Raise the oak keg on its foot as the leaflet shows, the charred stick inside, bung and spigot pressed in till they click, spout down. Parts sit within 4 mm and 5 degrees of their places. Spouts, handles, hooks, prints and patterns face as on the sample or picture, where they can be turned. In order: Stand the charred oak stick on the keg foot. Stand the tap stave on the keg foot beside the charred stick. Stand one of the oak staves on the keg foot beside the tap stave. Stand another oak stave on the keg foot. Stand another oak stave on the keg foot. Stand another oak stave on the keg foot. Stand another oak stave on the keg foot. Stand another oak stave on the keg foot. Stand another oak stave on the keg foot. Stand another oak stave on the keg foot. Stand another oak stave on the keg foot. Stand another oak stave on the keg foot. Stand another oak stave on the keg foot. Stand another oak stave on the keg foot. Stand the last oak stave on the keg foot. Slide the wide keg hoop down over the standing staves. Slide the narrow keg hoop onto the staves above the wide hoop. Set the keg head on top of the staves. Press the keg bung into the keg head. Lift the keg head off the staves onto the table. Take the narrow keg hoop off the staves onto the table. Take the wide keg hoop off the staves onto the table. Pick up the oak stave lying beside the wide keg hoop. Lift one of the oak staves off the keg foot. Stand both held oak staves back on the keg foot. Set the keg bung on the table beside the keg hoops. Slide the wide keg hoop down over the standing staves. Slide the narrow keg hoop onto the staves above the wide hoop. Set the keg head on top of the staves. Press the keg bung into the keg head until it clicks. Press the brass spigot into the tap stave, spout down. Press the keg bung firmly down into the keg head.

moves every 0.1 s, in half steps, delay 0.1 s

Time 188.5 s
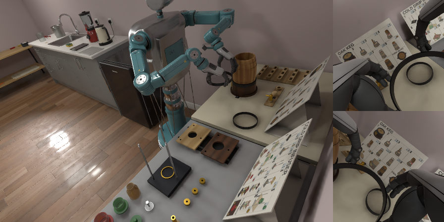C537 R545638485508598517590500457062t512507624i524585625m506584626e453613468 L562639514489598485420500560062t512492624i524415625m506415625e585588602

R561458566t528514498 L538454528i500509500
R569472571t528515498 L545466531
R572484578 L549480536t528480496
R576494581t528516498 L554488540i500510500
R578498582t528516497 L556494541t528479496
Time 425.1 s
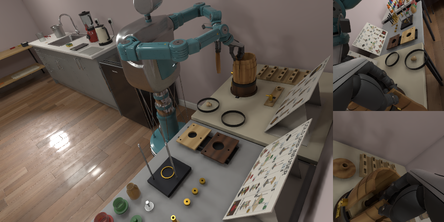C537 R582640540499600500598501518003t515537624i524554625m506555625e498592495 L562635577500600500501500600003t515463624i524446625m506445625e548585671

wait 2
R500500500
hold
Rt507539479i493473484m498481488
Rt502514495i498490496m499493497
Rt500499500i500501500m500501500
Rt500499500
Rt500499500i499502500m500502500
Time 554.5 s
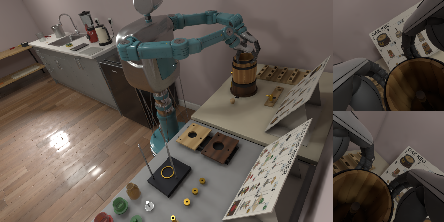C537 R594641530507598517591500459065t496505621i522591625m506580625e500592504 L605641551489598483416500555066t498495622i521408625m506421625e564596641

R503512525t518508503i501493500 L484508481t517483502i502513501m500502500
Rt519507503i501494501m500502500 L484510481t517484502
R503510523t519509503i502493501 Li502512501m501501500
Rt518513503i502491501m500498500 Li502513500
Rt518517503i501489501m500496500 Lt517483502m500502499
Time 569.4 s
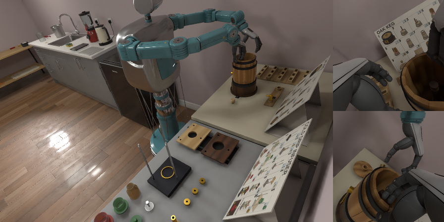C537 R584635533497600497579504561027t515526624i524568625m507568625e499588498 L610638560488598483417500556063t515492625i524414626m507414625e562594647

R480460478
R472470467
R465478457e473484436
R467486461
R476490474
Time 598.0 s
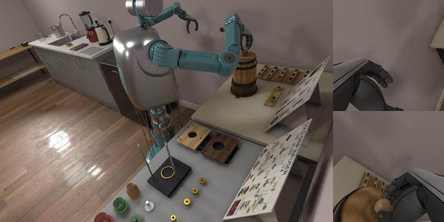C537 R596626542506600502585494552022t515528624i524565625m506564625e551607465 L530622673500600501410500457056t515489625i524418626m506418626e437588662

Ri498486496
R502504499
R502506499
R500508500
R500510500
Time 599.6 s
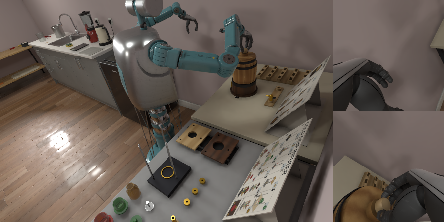C537 R596627542507600502585493552021t515529624i524565625m506563625e551608464 L530622673500600501410500457056t515489625i524418626m506418626e437588662

R502514499
hold
hold
R500516500
R500518500
R502520499
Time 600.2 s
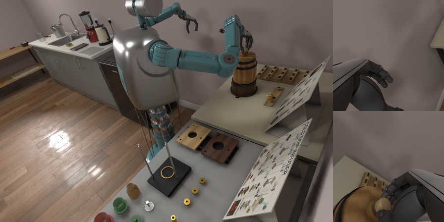C537 R596627542507600503585493552020t515529624i524565625m506563625e550608464 L530622673500600501410500457056t515489625i524418626m506418626e437588662

R502522499
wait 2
R502522499
R499524498
R499526498
R502528499
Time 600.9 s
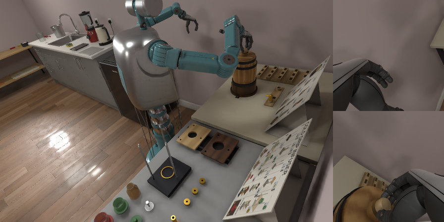C537 R596627542507600503585492552020t515529623i524565625m506564625e550609463 L530622673500600501410500457056t515489625i524418626m506418626e437588662

hold
hold
R499528498
hold
R501530497
R501532497
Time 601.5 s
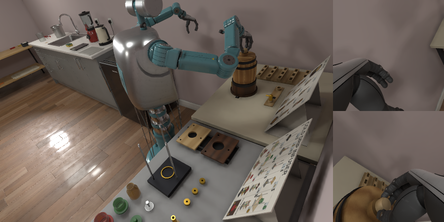C537 R596628542507600503585492552020t515529623i524565625m506564625e550609463 L529622673500600501410500457056t515489625i524418626m506418626e437588662

hold
hold
hold
R500518500
R500512500
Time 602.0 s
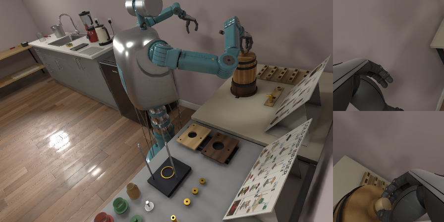C537 R596628542507600503585493552020t515529623i524565625m506564625e550609463 L530622673500600501410500457056t515489625i524418626m506418626e437588662

R501508502
R501504502
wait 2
R500504500t502518494i498490497m500491496
Rt500501500i500499500m500499500
Rt500499500i500501500m500501500
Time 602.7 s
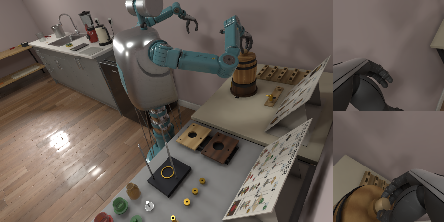C537 R596628542506600502585494552022t515528624i524566625m506564625e550609464 L530622673500600501410500457056t515489625i524418626m506418626e437588662

Rt500499500i500502500m500502500
Rt500499500i500502500m500502500
Rt500498500i500502500m500502500
Rt500492500i499508500m500509500
Ri499507500
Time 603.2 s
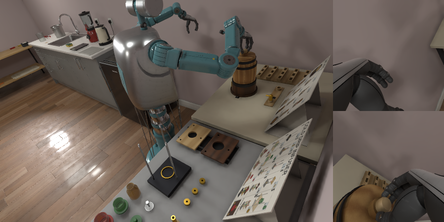C537 R596629542506600502585494552030t515524624i525570626m506569625e550609464 L530622673500600501410500457056t515489625i524418626m506418626e437588662

Ri499504500m501506500
Rt500498501i500501500
R500498500
hold
R500498500
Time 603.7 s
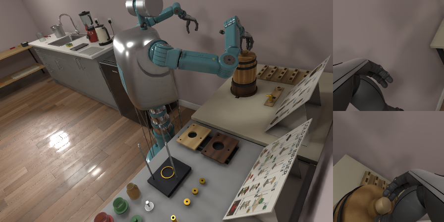C537 R596629542506600502585494552041t515519625i524574626m506575625e550609464 L530622673500600501410500457056t515489625i524418626m506418626e437588662

R500498500
R500494500
R501488502
R500472500
R501452497
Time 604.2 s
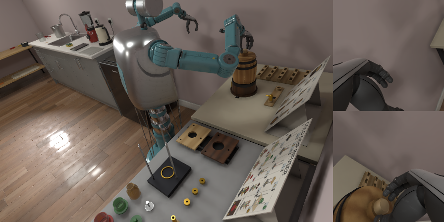C537 R596625542506600502585494552041t515519625i524574626m507575625e551607464 L530622673500600501410500457056t515489625i524418626m506418626e437588662

R507450488498496501500
R519466471495490498500
R531494446492486497500
R543524425489480496500
R552542412487474495500
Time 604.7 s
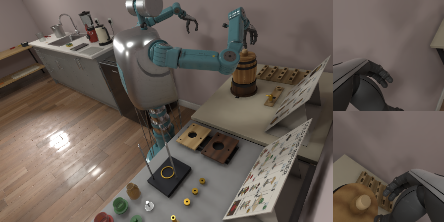C537 R602620531508600497580496560041t515519625i524574626m507575625e551604458 L530622673500600501410500457056t515489625i524418626m506418626e437588662

R554546406486472494500
R551550410487474491500
R549552413488476490500
R542558423489478492500e483504461
R536566438493482495500
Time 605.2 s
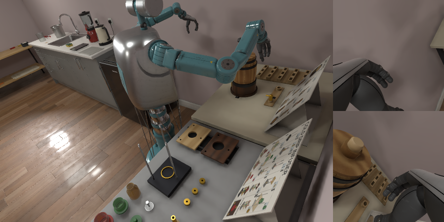C537 R616634508516598489563498577041t515519625i524574626m507575625e545606445 L530622673500600501410500457056t515489625i524418626m506418626e437588662

R526578454494486496500
R518588469496492496500
R512594479496494497500
R508598485
R506598490499496498500
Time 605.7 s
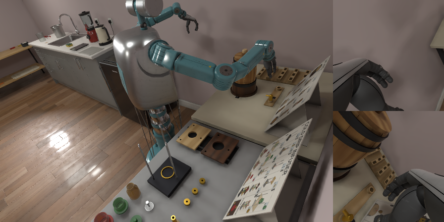C537 R621657499520597486557500582041t515519625i524574626m507575625e542613443 L530622673500600501410500457056t515489625i524418626m506418626e437588662

R506598490498496496500
R506590490
R505576491499498498500
R504558494
R502538495
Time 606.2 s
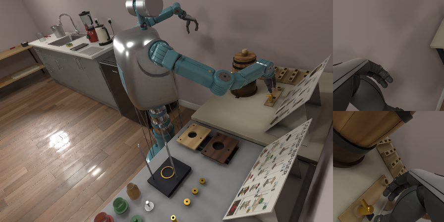C537 R622679497521597486555500584041t515519625i524574626m507575625e540621447 L530622673500600501410500457056t515489625i524418626m506418626e437588662

R501520497
hold
hold
hold
hold
Re496510506
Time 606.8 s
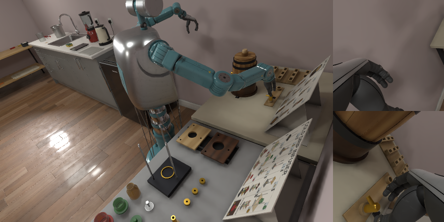C537 R622681496522597486555500584041t515519625i524574626m507575625e539622447 L530622673500600501410500457056t515489625i524418626m506418626e437588662

R501500502e493522512
Re490528516
Re490528516
Re490524516
hold
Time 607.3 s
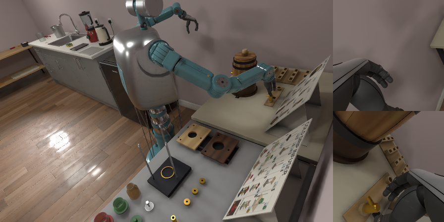C537 R622681496522597486554500584041t515519625i524574626m507575625e537628451 L530622673500600501410500457056t515489625i524418626m506418626e437588662

hold
hold
R502506499t500504500i500496500m500497500
R502514499t500507500i500494500m500495500
R500528500m500495500
R500536500i500496500m500495500
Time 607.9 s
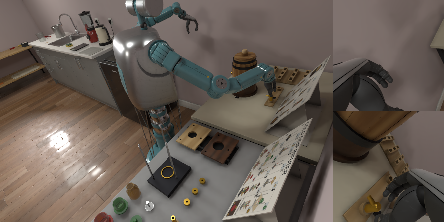C537 R623683496522597486555500584033t515523625i524570626m506571625e537629452 L530622673500600501410500457056t515489625i524418626m506418626e437588662

R500532500498502501500t501512497i499494498m500494498
R500520500t500501500i500499500m500498500
R500510500t500499500
R500504500
hold
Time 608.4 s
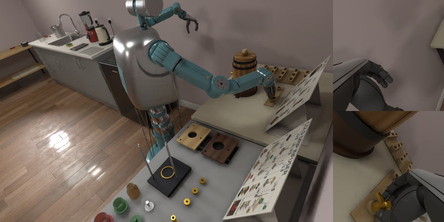C537 R623689496521597485555501583024t515528624i524567625m507567625e537630455 L530622673500600501410500457056t515489625i524418626m506418626e437588662

hold
Rt500503500i500497500m500497500
Rt500505500i500494500m500495500
Rt500505500m500495500
Rt500505500i500494500m500495500
Rt500504500i500494500m500495500
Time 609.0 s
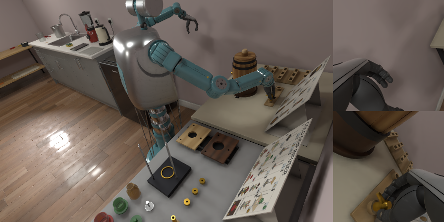C537 R623689496521597485555501583016t515531625i524562626m507562625e537630455 L530622673500600501410500457056t515489625i524418626m506418626e437588662

Rt500499500i500494500m500495500
Rt500504499i499497499m500499499
Rt501513496i499496498m500497498
Rt502521493i498493497m499494497
Rt503521492i498491496m499492496
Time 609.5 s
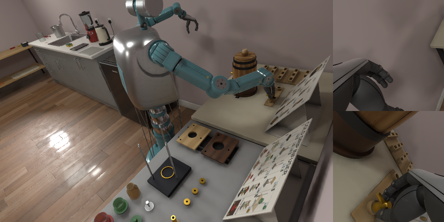C537 R623689496521597485555501583012t515533624i524560626m507560625e537630455 L530622673500600501410500457056t515489625i524418626m506418626e437588662

Rt502519493i498489496m499491496
Rt502518494
hold
hold
R500492500
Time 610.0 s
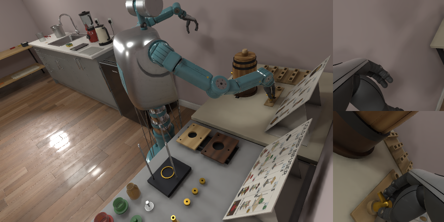C537 R623689496521597485555501583011t515534624i524560626m506560625e537630455 L530622673500600501410500457056t515489625i524418626m506418626e437588662

R500480500
R493462499499500498500
R483448497
R462442494496500497500
R441442494496498496500
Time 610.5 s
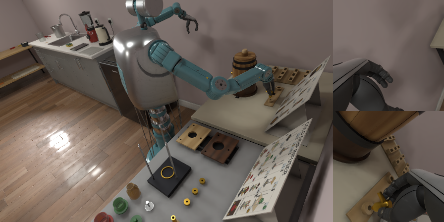C537 R619679496523596484555501583011t515534624i524560626m506560625e534629447 L530622673500600501410500457056t515489625i524418626m506418626e437588662

R420448491492498493500
R405452489489498492500
R397460495488498490500
R397468504485498487500
R401478520480498483500
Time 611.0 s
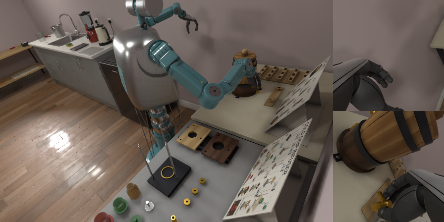C537 R595667494532591475554504584011t515534624i524560626m506560625e524625429 L530622673500600501410500457056t515489625i524418626m506418626e437588662

R404486536474498479500
R408496552469496473500
R411504564466496468500
R413508572465496466500
R414508574464496464500
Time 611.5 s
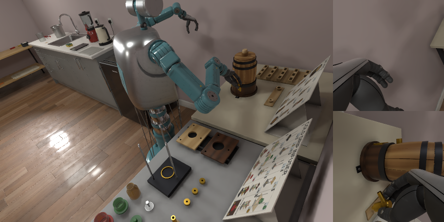C537 R571665507554570454554514583011t515534624i524560626m506560625e520638440 L530622673500600501410500457056t515489625i524418626m506418626e437588662

R420510578463494462500
R430512579463494462500
R449514581465496461500
R467516586468496462500e462542604
R486516589468494462500e449538599
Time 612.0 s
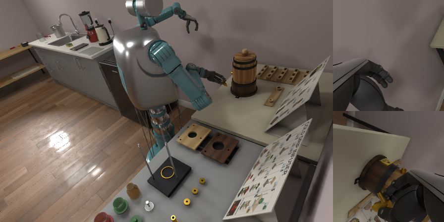C537 R556667528574530440556521580011t515534624i524560626m506560625e514653468 L530622673500600501410500457056t515489625i524418626m506418626e437588662

R500518594468494462500e463520596
R510518593468494462500
R520518590472494465500
R527516582477494471500e506480589
R533516571481496476500e517470583
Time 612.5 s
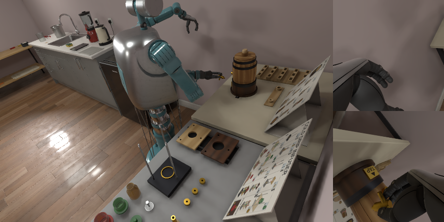C537 R559670552580488441560524576011t515534624i524560626m506560625e509653494 L530622673500600501410500457056t515489625i524418626m506418626e437588662

R538512555488496484500e519466571
R543510541491498491500e511472555
R538506528e506480539
R531504518e508484525
R523502511e510486515
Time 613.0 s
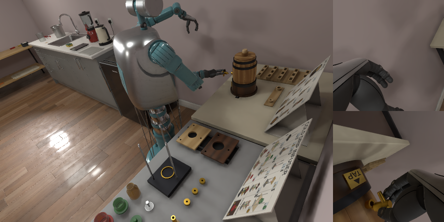C537 R568672563579477443562524575011t515534624i524560626m506560625e512646508 L530622673500600501410500457056t515489625i524418626m506418626e437588662

R514502506500498500500
hold
hold
hold
R507500496503496496500
R510500493506492495500t501517494i497488495
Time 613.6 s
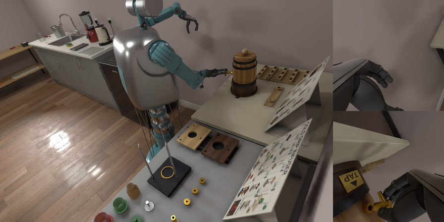C537 R570672564579477444561523576011t515534624i524560626m506560625e513645509 L530622673500600501410500457056t515489625i524418626m506418626e437588662

R509500491
R507500492502498499500
R506500495
R508500494
R508500494
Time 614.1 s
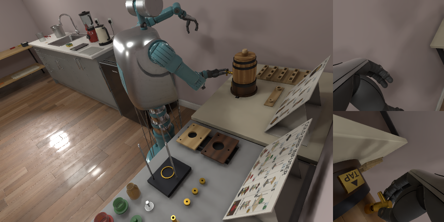C537 R572672562581476446559520579011t515534624i523559625m506559625e515646505 L530622673500600501410500457056t515489625i524418626m506418626e437588662

R508500494
R508498494
R506498495
R504500496
R503500496
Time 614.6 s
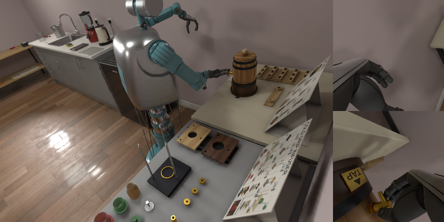C537 R574672561581477446558520579011t515534624i523559625m506559625e516646504 L530622673500600501410500457056t515489625i524418626m506418626e437588662

hold
hold
Rt503525490i498485494m500488494
Rt503527489i498484494m500487494
R504500496
hold
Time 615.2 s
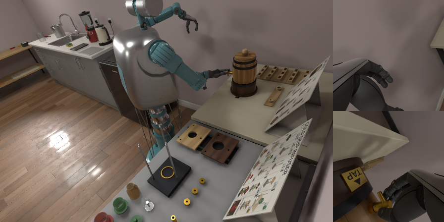C537 R574672561581476446558520579010t515534624i525559625m507559625e516646504 L530622673500600501410500457056t515489625i524418626m506418626e437588662

R505500493
R507500492
hold
hold
R507500492504502496500
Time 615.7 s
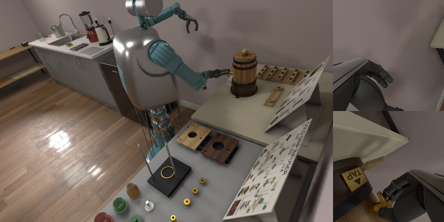C537 R574672561581477446558520579010t514534624i525558625m507559625e516646504 L530622673500600501410500457056t515489625i524418626m506418626e437588662

R507500492507502492500
R511500490
R512500488
R514500484t505527489i496485494
R516500483
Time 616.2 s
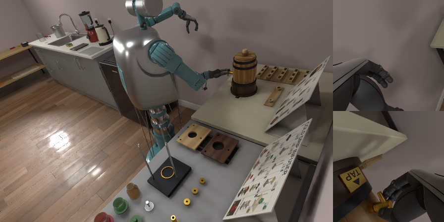C537 R574672561580476446559515580010t514534624i525558625m507559625e516646504 L530622674500600501410500457056t515489625i524418626m506418626e437588662

R516500483
hold
R513502485500502500500
hold
hold
R516502483
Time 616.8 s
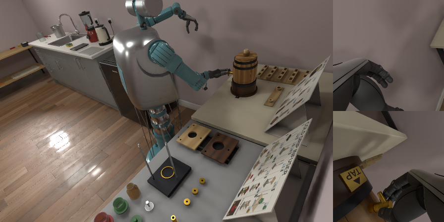C537 R575671560580476446558515580010t514534624i525558625m507559625e516646503 L530622673500600501410500457056t515489625i524418626m506418626e437588662

R520502481
hold
Rt505528488i496487495
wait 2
R512502488
R505502493
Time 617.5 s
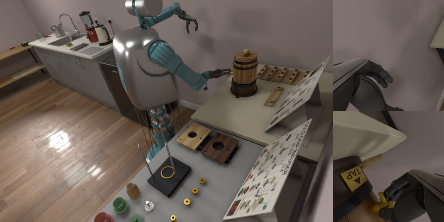C537 R575671560580476446558515580010t513534624i523558625m507560625e516646503 L530622674500600501410500457056t515489625i524418626m506418626e437588662

R500502500
R497502504
R494502505
R492500506
R494500505
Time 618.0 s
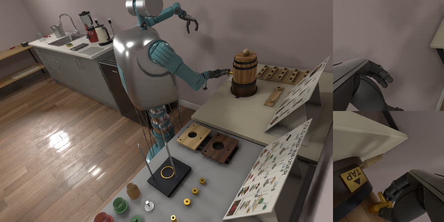C537 R574672560580476445559515579010t514534624i523559625m507560625e515646505 L530622673500600501410500457056t515489625i524418626m506418626e437588662

hold
hold
R494498505
hold
R493498508
R491498509t503527488i498485494
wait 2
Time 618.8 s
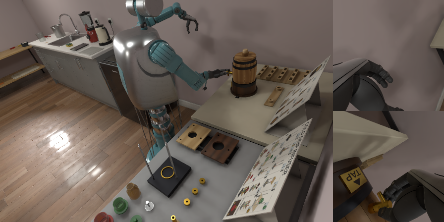C537 R574672561579476444560515579010t514534624i525559625m507560625e515646505 L530622673500600501410500457056t515489625i524418626m506418626e437588662

hold
R496500504
R497500504
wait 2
R500500500
hold
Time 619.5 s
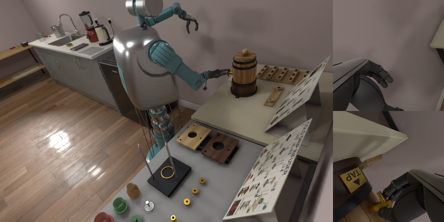C537 R574672561580476445559515579010t514535624i525558625m507560625e515646505 L530622673500600501410500457056t515489625i524418626m506418626e437588662

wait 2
Rt502523491i496488495m498488494
R498500501t501510497i498495498m499495498
R496500502t500499500i501500500m501500500
Ri501501500m501501500
Rt500499500i500502500m501502500
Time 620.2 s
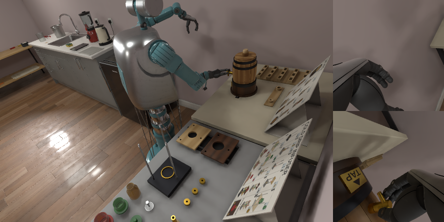C537 R574672561580476445559515579013t514532624i526560626m507561626e515646505 L530622673500600501410500457056t515489625i524418626m506418626e437588662

Rt500499500i500502500m500502500
Rt500496500i500505500m500504500
Rt501489500i499511500m500509500
Rt501485500i499514500m499513500
Rt501489501i498511500
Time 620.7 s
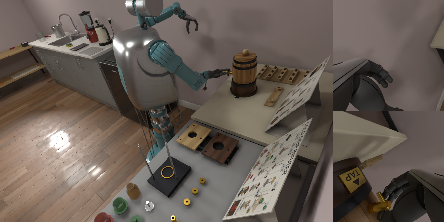C537 R574672561580476445559515579032t515523624i525570626m507570626e515646505 L530622673500600501410500457056t515489625i524418626m506418626e437588662

Rt500494500
hold
hold
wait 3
R502500499
hold
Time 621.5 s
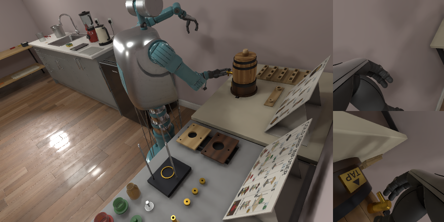C537 R574672561580476445559515579044t515517624i524576626m506576626e515646505 L530622673500600501410500457056t515489625i524418626m506418626e437588662

R500500500
R494498505
R487496511
R478494520
R467492528
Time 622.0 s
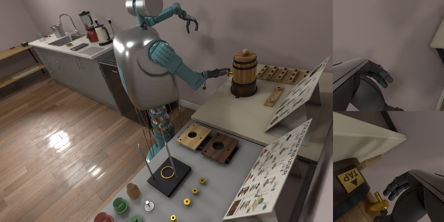C537 R572671563580476445559515579044t515517624i524576626m506576626e514646507 L530622673500600501410500457056t515489625i524418626m506418626e437588662

R453486528
R447482519
R449478510
R453476501
R462480496
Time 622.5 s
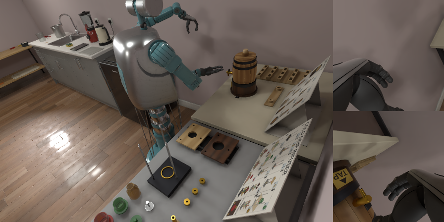C537 R559666567580476445559515579044t515517624i524576626m506576626e510647509 L530622673500600501410500457056t515489625i524418626m506418626e437588662

R476486496
R490494498
R497498499
hold
hold
R502490499504500504500
